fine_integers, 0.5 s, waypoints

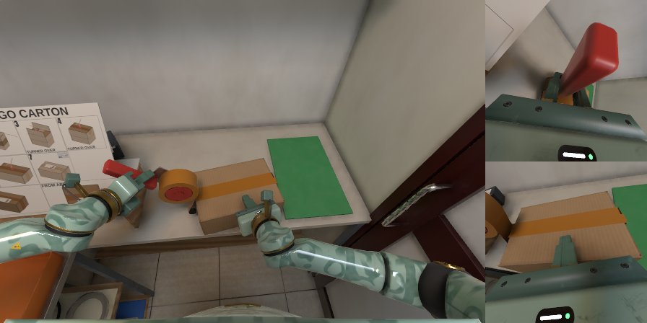R 426 -11 119, 82 32 -47, 36 -93 0, 0. L 431 259 225, 85 -22 -49, 20 -72 66, 24. Base. Head 0 50. Camera 104 1 689, 64 0 -77, 0 -100 0
42551,-1121,11887,-25025,-4692,-14969,0,43054,25864,22508,22208,6999,11610,2384,0,0,0,-11,8790

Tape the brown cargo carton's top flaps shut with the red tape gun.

42510,-1234,11174,-25228,-4787,-14668,0,43427,24290,23744,22810,6636,11724,0,-11,5,1,-19,8790
